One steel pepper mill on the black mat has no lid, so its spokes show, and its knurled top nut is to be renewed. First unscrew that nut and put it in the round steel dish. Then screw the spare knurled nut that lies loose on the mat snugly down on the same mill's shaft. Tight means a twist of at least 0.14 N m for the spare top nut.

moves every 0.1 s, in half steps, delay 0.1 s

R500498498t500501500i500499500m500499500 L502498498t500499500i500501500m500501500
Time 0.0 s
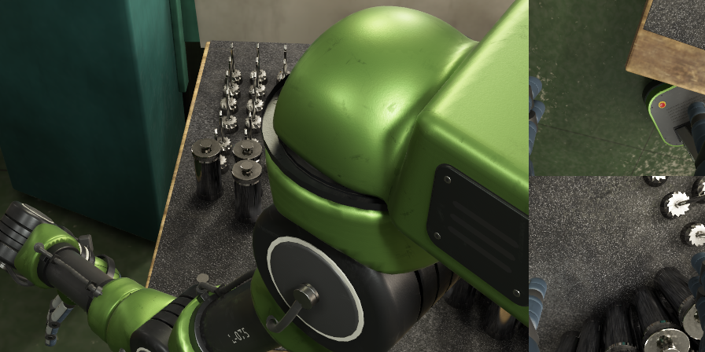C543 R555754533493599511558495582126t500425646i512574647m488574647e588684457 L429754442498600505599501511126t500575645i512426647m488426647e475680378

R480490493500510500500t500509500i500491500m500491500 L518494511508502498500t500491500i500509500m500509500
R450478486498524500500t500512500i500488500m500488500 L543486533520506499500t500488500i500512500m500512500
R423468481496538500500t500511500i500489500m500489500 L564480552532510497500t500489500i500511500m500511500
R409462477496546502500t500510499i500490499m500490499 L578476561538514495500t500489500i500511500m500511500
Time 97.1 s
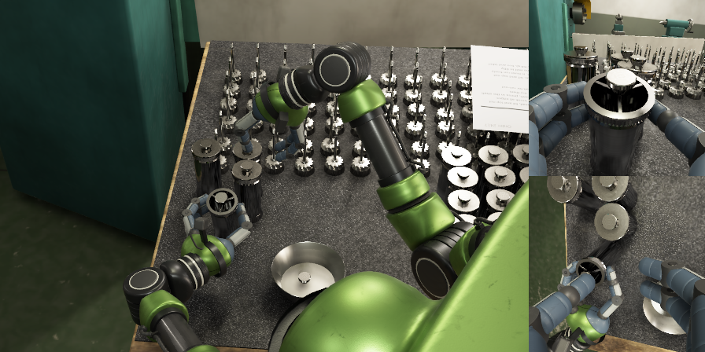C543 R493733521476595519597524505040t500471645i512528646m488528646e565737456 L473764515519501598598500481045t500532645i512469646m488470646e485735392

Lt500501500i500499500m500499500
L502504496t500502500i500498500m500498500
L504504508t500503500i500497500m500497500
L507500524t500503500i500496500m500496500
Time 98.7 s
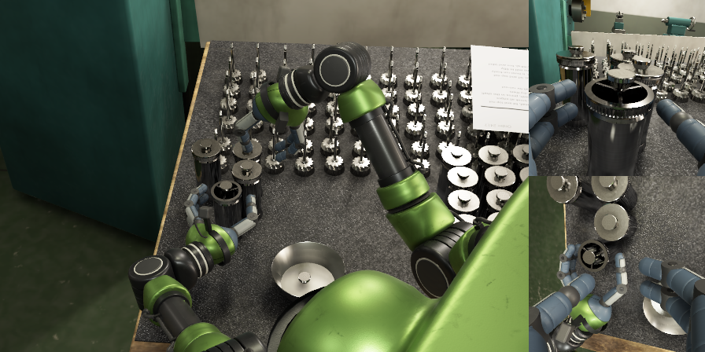C543 R493733521476595519597524505040t500471645i512528646m488528646e565737456 L474765522519502598598500481072t500545645i512456647m488457646e483728400

Lt500499500m500501500
L500496494t500495500i500505500m500505500
L500494492
L500496492t500495500m500505500
L500498494t500495500i500505500m500505500
Lt500495500i500505500m500505500
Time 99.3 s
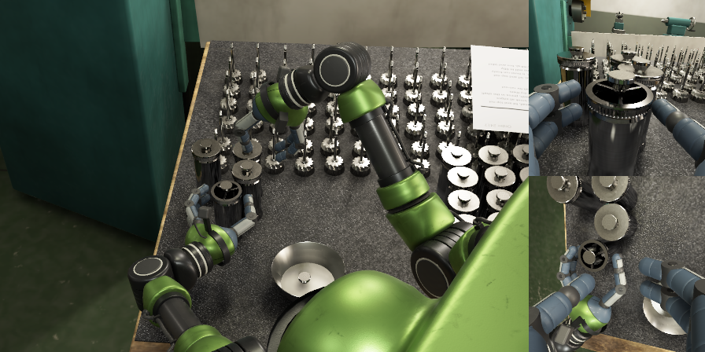C543 R493733521476595519597524505040t500471645i512528646m488528646e565737456 L474764521519502598598500481062t500540645i512460647m488461646e483729399

L502500496t500495500i500505500m500505500
Lt500495500i500505500m500505500
Lt500495500i500505500m500505500
Lt500495500i500505500m500505500
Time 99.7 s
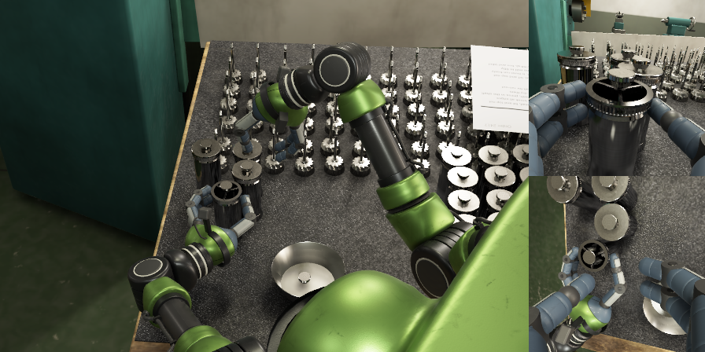C543 R493733521476595519597524505040t500471645i512528646m488528646e565737456 L474765521519502598598500481050t500534645i512466647m488468647e483729399

Lt500501500i500501500m500505500
Lt500495499i500504499m500503499
L500500498t500484496i500513497m500511497
L502502498t500473492i500521495m500519495
L502504496t500471490i500523494m500521494
Li500523494m500522494
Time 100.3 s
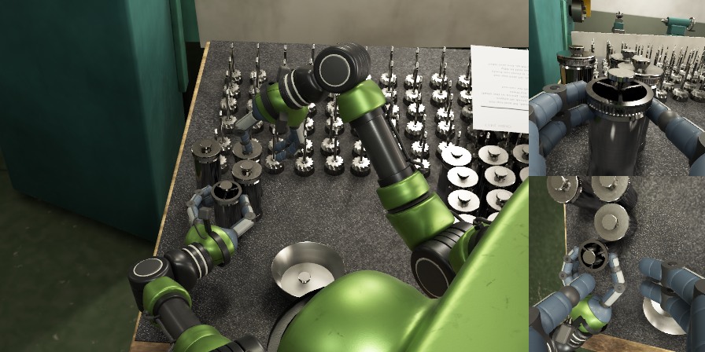C543 R493733521476595519597524505040t500471645i512528646m488528646e565737456 L474765521519502598598500481046t500532645i512467647m488470646e483729399

hold
Li500524494
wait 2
L514492486500502500500
L533482477498504500500
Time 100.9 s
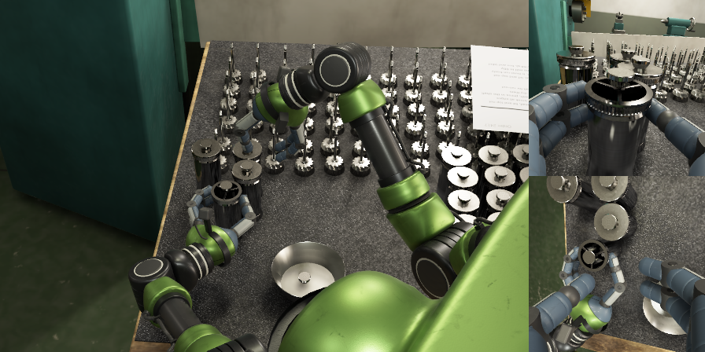C543 R493733521476595519597524505040t500471645i512528646m488528646e565737456 L474765521519501598598500481045t500531645i512467647m488470646e483729399

L561480468500506500500
L583482469500508500500
L597484483502508500500
L602486503502510500500
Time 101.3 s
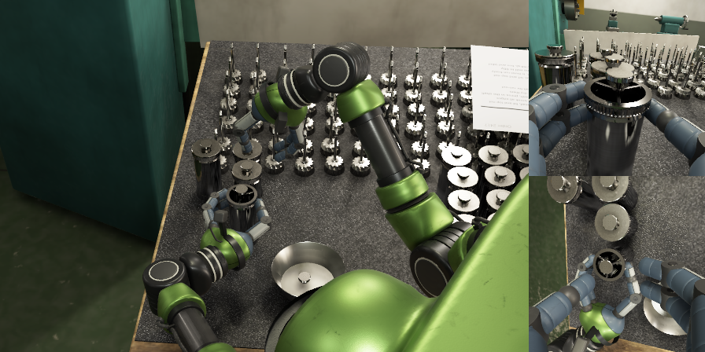C543 R492733521476595519597524505040t500471645i512528646m488528646e565737456 L484763517522503598598500478045t500530644i512467647m488469646e489736392

L599492527500510498500
L591494543500510498500
L573498542500508500500
L551498532500506500500
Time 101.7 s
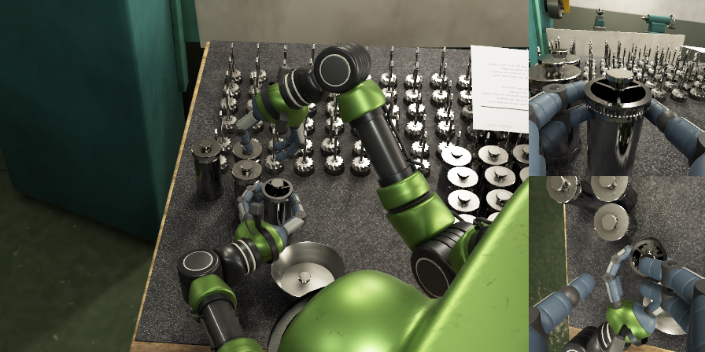C543 R493733521476595519597524505040t500471645i512528646m488528646e565737456 L499763522527503596596499473045t500530644i512467647m488469646e494737393

L529502517
L514504504
L504504500
L502502498
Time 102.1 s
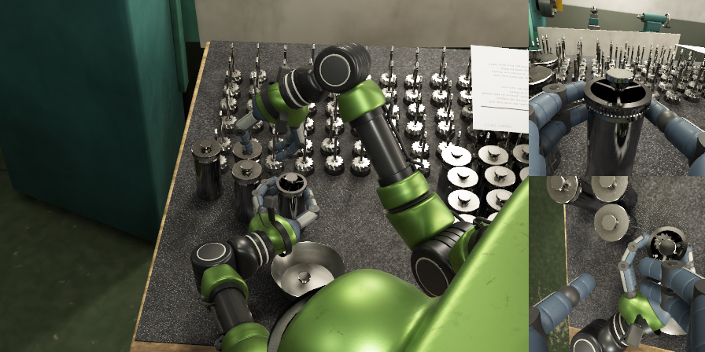C543 R493733521476595519597524505040t500471645i512528646m488528646e565737456 L504764525529503596596499471045t500530644i512467647m488469646e495734398

L500500496
L500498496
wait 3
L500498496t500487497i500513498m500512498
L500496496t500499500i500501500m500501500
Lt500501500i500499500m500499500
Lt500502500i500497500m500497500
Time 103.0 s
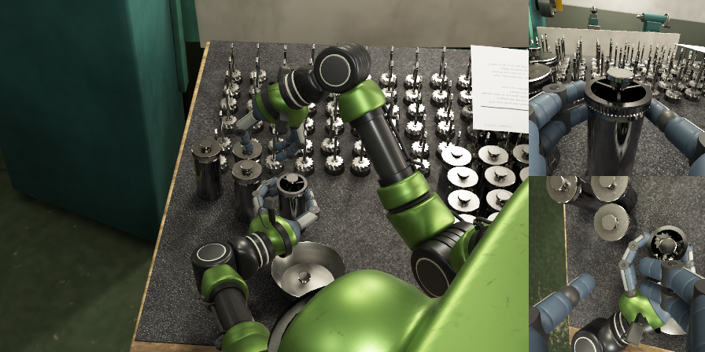C543 R493733521476595519597524505040t500471645i512528646m488528646e565737456 L504765525529503596596499471047t500532645i512466647m488469647e495733399

Lt500503500i500496500m500496500
L500498494t500508500i500492500m500491500
L497498484t500510501i500494500m500491500
L491496468
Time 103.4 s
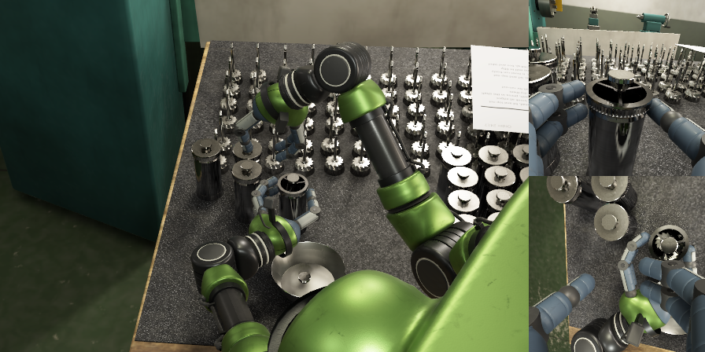C543 R493733521476595519597524505040t500471645i512528646m488528646e565737456 L504764525529503596596499471055t500536645i512462647m488465647e495733399

L482486441494500502500t500504501
L477472417486500506500t500501500m500499500
L473458409476500509500
L475446411468500511500
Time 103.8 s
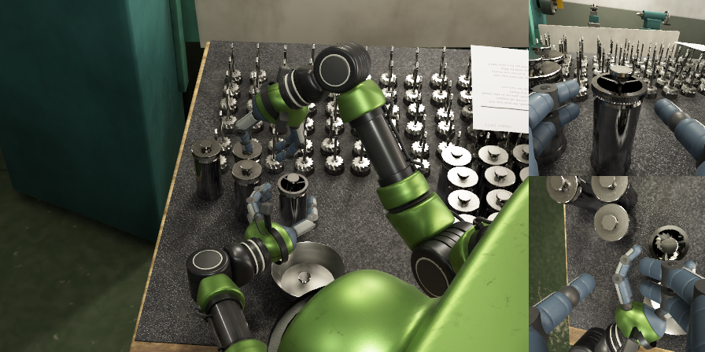C543 R493733521476595519597524505040t500471645i512528646m488528646e565737456 L502762516529508595596500471068t500544646i512458647m488458647e497742386

L477438421462500513500
L478440429460500513500
L484458449470500509500
L491476470482500505500
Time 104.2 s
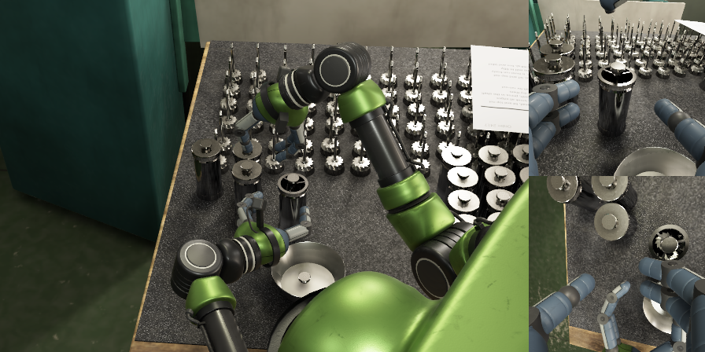C543 R493733521476595519597524505040t500471645i512528646m488528646e565737456 L498754505528526592596500471068t500543646i512458647m488458647e498745378

hold
hold
hold
hold
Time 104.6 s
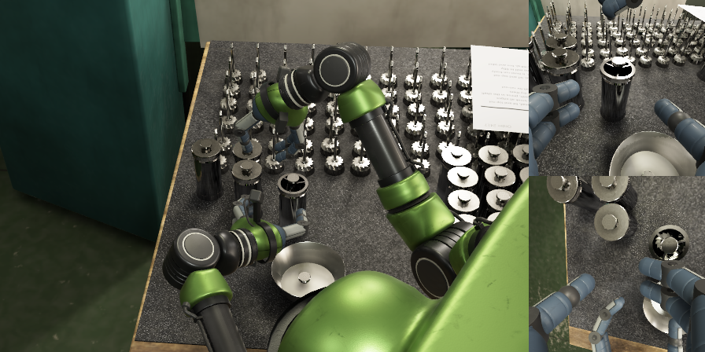C543 R493733521476595519597524505040t500471645i512528646m488528646e565737456 L497752501527535590596500471068t500543646i512458647m488458647e498746377

hold
hold
hold
hold
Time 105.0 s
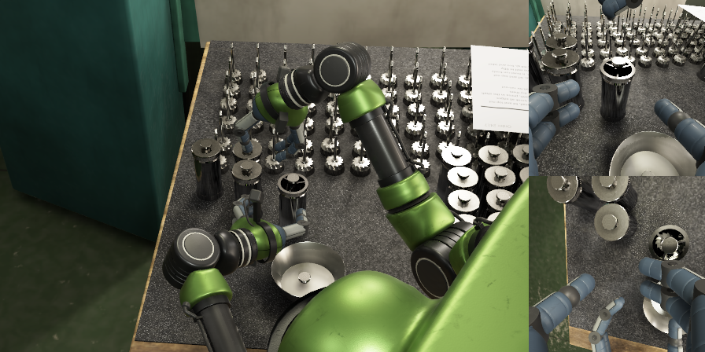C543 R493733521476595519597524505040t500471645i512528646m488528646e565737456 L497752501528534590596500471068t500543646i512458647m488458647e498746377

hold
hold
hold
hold
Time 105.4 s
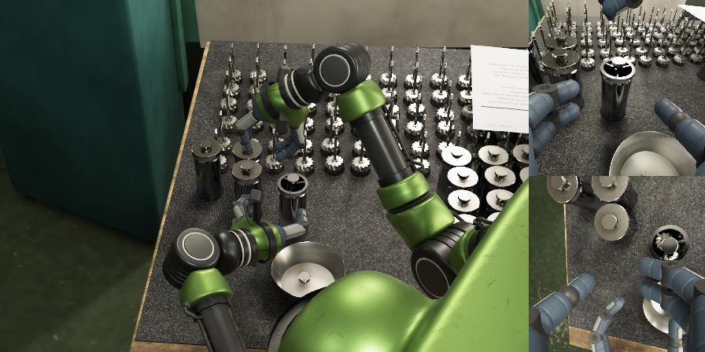C543 R493733521476595519597524505040t500471645i512528646m488528646e565737456 L497752501528534590596500471068t500543646i512458647m488458647e498746377

done
